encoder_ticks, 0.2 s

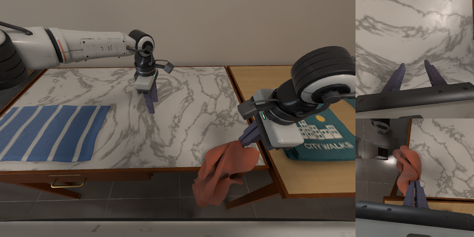R joints 118 55 -116 136 -88 76 -13, 348 -204 313, 14 0 -99, 99 2 14, 4. L joints 97 16 -111 66 -75 75 -50, 564 108 246, 0 0 -100, -99 12 0, 60. Torso joints 367. Base. Head 0 52. Camera 145 0 684, 62 0 -79, 0 -100 0
3395,2677,733,3597,1044,2908,1899,4,3152,2228,781,2798,1190,2906,1482,60,367,0,0,2048,2048,2639

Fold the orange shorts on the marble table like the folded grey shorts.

3396,2677,734,3597,1046,2909,1898,1,3152,2228,781,2799,1190,2906,1482,60,367,0,0,2048,2048,2637
